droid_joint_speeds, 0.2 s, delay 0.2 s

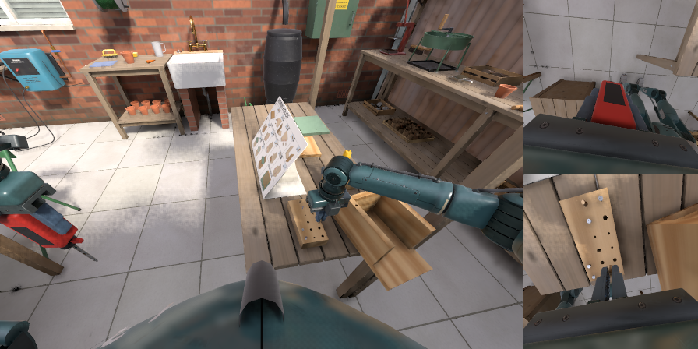R joints 64 42 -84 96 68 -80 45, 458 -191 106, 1 -1 -100, 17 -98 1, 6. L joints 110 96 -98 128 -83 101 -147, 296 398 320, -1 -1 -100, 1 -100 1, 42. Torso joints 482. Base. Head 0 44. Camera 112 1 634, 72 0 -70, 0 -100 0

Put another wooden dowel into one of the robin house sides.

[0.24, 0.41, 0.15, -0.03, 0.30, -0.14, -0.42, 1.00, 0.01, 0.00, 0.01, 0.01, 0.01, 0.01, 0.01, 0.71, -0.003, 0.000, 0.000, 0.00, 0.00, 0.00]
